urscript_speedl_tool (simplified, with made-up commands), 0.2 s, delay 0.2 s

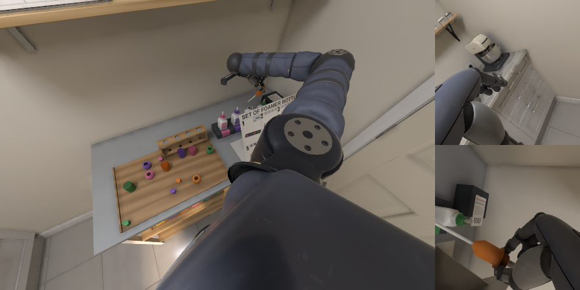R 226 425 641, 71 67 -21, 26 3 97, 8, tips 15 29 125, 16 60 126, 6 44 69, -10 42 61, -22 40 56. L -553 316 -188, -33 94 10, 90 34 -26, 96, tips 15 12 123, 21 -106 124, 4 -106 125, -13 -107 122, -28 -104 102. Base. Head -54 55. Camera 702, 0 82 57, 100 0 0

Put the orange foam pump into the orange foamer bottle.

right: speedl(in_tool([0.073, 0.018, 0.081, 0.12, -0.04, 0.07]), a=5)
right: rq_move(255)
right: set_thumb([0.000, 0.000, 0.000])
right: set_index([0.000, 0.000, 0.000])
right: set_middle([0.000, 0.000, 0.000])
right: set_ring([0.000, 0.000, 0.000])
right: set_little([0.000, 0.000, 0.000])
left: speedl(in_tool([0.000, 0.000, 0.000, 0.00, 0.00, 0.00]), a=5)
left: rq_move(0)
left: set_thumb([0.000, 0.000, 0.000])
left: set_index([0.000, 0.000, 0.000])
left: set_middle([0.000, 0.000, 0.000])
left: set_ring([0.000, 0.000, 0.000])
left: set_little([0.000, 0.000, 0.000])
set_base([0.000, 0.000, 0.00])
set_head([0.00, 0.00])
